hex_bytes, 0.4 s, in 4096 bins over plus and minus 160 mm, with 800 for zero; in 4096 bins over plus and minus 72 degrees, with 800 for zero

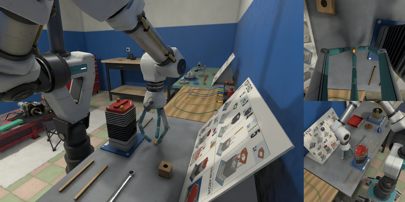R 6 361 517, -1 100 -1, -67 0 74, 28, tips 0 -20 200, 18 10 200, -18 10 199. Camera 392, -1 36 93, 100 2 0

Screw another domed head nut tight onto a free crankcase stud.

800803885800800800D6F800800800800800800800800800
